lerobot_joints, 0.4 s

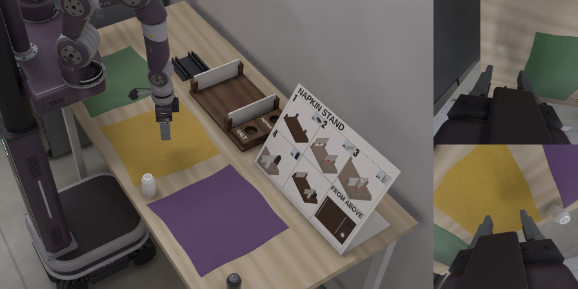R joints 43 12 49 117 2 2 -17, 234 -347 118, 0 0 -100, -45 -89 0, 62. L joints 30 17 36 117 -1 11 -29, 300 327 144, 0 0 -100, 0 -100 0, 56. Torso joints 785. Base. Camera -323 -1549 1404, 37 59 -72, 85 -53 0
{"right_j1.pos": 42.5, "right_j2.pos": 12.2, "right_j3.pos": 48.6, "right_j4.pos": 116.8, "right_j5.pos": 1.7, "right_j6.pos": 2.4, "right_j7.pos": -17.3, "right_grip.pos": 66, "left_j1.pos": 29.8, "left_j2.pos": 17.0, "left_j3.pos": 35.9, "left_j4.pos": 116.7, "left_j5.pos": -1.0, "left_j6.pos": 10.5, "left_j7.pos": -28.8, "left_grip.pos": 60, "t1.pos": 784.8, "forward.pos": 0.0, "left.pos": 0.0, "turn_left.pos": 0.0}

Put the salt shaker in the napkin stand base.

{"right_j1.pos": 66.5, "right_j2.pos": 12.9, "right_j3.pos": 48.3, "right_j4.pos": 115.7, "right_j5.pos": 1.3, "right_j6.pos": 3.4, "right_j7.pos": -33.0, "right_grip.pos": 72, "left_j1.pos": 29.7, "left_j2.pos": 16.9, "left_j3.pos": 35.9, "left_j4.pos": 116.8, "left_j5.pos": -1.3, "left_j6.pos": 10.5, "left_j7.pos": -28.4, "left_grip.pos": 60, "t1.pos": 784.4, "forward.pos": 0.2, "left.pos": 0.2, "turn_left.pos": 0.0}
